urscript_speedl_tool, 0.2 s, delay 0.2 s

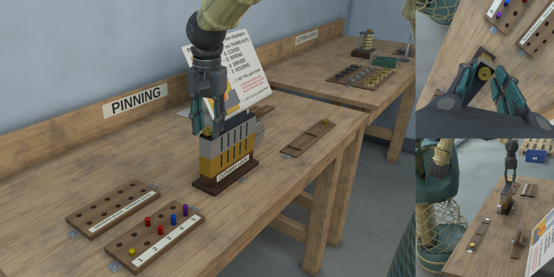R -2 382 797, 1 100 0, -93 1 37, 38. Camera 564, 0 46 89, 100 1 0

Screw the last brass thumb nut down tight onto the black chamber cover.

speedl(in_tool([-0.002, 0.000, -0.084, 0.00, 0.00, 0.00]), a=5)
rq_move(168)
